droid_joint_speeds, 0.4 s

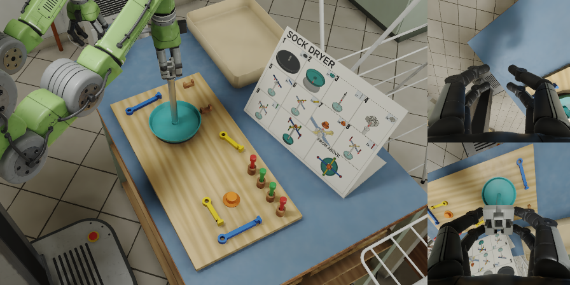R joints -28 4 79 29 120 147 74, 506 26 273, 0 -1 -100, 27 96 -1, 46, tips 18 -31 146, 18 31 147, -18 31 146, -18 -31 146. L joints 30 -24 58 79 120 148 -126, 383 375 152, 0 0 -100, 82 -58 0, 31, tips 19 24 147, 18 -24 147, -18 -24 147, -18 24 147. Torso joints 847. Base. Camera 190 -810 1108, 29 53 -80, 88 -47 0

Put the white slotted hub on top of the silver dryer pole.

[0.00, -0.03, -0.07, 0.08, 0.05, -0.06, 0.05, 0.75, 0.000, 0.000, 0.000, 0.000, 0.000, 0.000, 0.000, 0.000, 0.000, 0.000, 0.000, 0.000, 0.00, 0.00, 0.00, 0.00, 0.00, 0.00, 0.00, 0.75, 0.000, 0.000, 0.000, 0.000, 0.000, 0.000, 0.000, 0.000, 0.000, 0.000, 0.000, 0.000, 0.000, 0.000, 0.000, 0.000]
